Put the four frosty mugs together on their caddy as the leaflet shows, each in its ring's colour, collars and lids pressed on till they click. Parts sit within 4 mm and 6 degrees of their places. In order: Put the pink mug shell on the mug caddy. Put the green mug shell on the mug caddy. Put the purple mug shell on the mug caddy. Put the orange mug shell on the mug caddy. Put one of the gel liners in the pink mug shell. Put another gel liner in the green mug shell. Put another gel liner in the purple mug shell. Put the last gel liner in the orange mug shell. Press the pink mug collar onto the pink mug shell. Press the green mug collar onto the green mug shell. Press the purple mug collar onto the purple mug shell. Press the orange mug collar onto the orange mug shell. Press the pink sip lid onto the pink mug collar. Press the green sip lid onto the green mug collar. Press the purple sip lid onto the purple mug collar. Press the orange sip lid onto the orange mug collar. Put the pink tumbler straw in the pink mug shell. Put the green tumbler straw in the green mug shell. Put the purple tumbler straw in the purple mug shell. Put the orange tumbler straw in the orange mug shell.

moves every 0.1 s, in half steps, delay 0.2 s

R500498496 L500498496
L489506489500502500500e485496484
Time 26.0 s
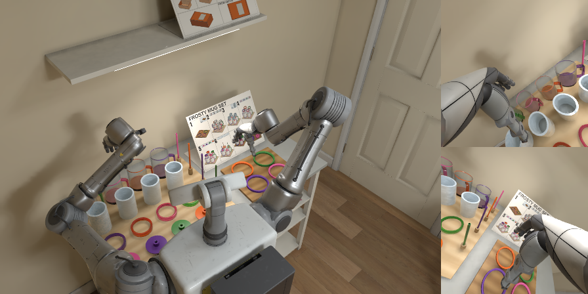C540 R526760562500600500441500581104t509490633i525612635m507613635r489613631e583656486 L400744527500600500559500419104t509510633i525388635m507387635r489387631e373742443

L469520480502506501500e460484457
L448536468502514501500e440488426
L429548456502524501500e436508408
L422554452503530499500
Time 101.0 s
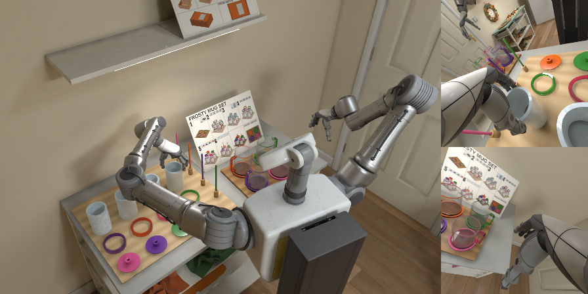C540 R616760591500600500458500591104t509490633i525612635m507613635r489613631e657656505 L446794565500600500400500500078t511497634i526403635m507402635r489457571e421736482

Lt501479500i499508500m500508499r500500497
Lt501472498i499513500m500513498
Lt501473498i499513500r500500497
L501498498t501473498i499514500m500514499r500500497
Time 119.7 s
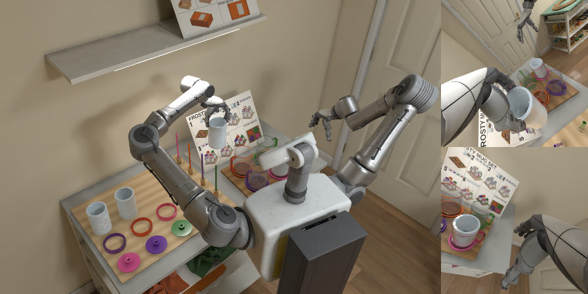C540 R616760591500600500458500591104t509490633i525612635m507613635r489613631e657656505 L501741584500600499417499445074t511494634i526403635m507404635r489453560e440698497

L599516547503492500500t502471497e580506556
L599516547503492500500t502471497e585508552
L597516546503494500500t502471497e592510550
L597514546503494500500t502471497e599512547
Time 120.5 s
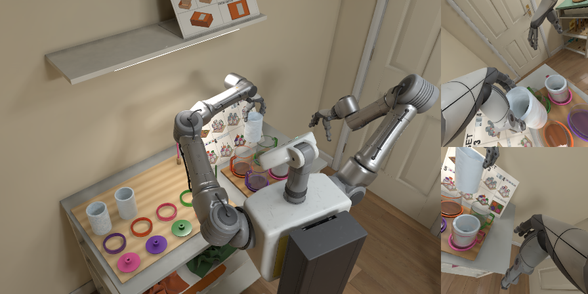C540 R616760591500600500458500591104t509490633i525612635m507613635r489613631e657656505 L544748604500600499422499437074t511494634i526403635m507404635r489453560e479701517

L543506518t502471497
L520502509t502472497
L509500504t502471497
Lt502471497
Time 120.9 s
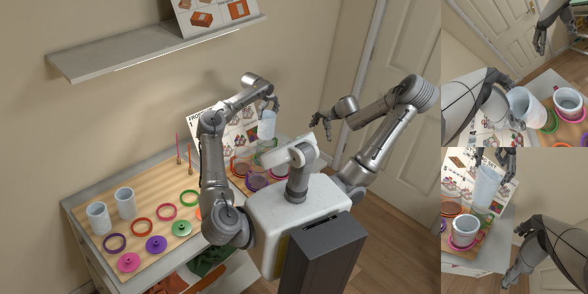C540 R616761591500600500458500591104t509490633i525612635m507613635r489613631e657656505 L557750611500600499424499436074t511494634i526403635m507404635r489453560e491703520

Lt502471497
Lt502472497
Lt502472497
Lt502471497
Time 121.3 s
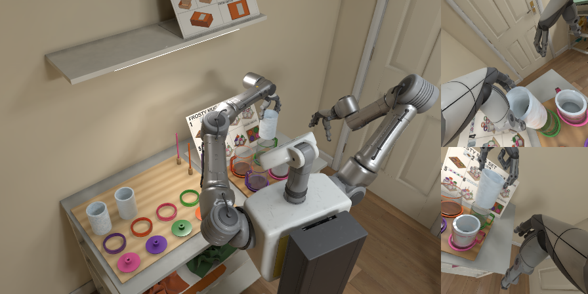C540 R616760591500600500458500591104t509490633i525612635m507613635r489613631e657656505 L558751612500600500424500435074t511494634i526403635m507404635r489453560e494704520

Lt502471497
L497496493t502471497
L496496492t502472497
Lt502472497
Lt502471497
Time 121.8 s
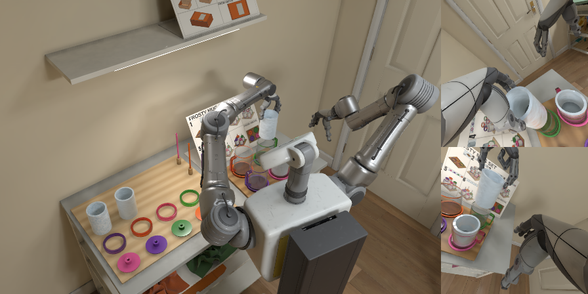C540 R616760591500600500458500591104t509490633i525612635m507613635r489613631e657656505 L558751612500600500424500435074t511494634i526403635m507404635r489453560e493704520

Lt502471498
Lt502471498
Lt502471497
Lt502471497
Lt502471497
Lt502471497
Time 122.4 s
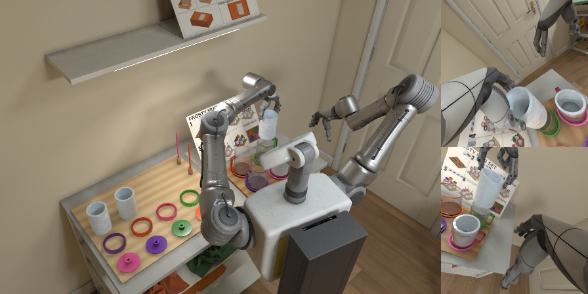C540 R616760591500600500458500591104t509490633i525612635m507613635r489613631e657656505 L558751612500600500424500435074t511494634i526403635m507404635r489453560e493704520

Lt502471497
Lt502471497
Lt502471497
L498506496t502471497i498514500
L497528498t502471497
L497540498501500498500t502471497
L498538496t502471497
L496532495t502471497
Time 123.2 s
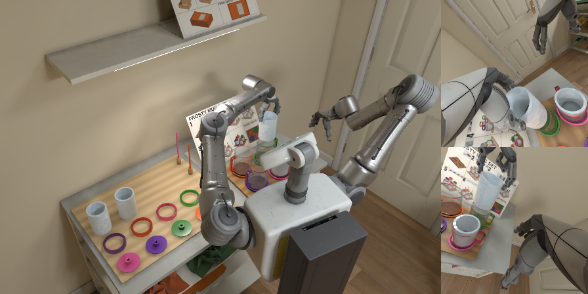C540 R616760591500600500458500591104t509490633i525612635m507613635r489613631e657656505 L558756612500600500424500436074t511494634i526403635m507404635r489453560e492707521

L499532494t502471497
L498538496t502471497e505522503
L499554494t502471497e505528506
L499568494t502471497e503540507
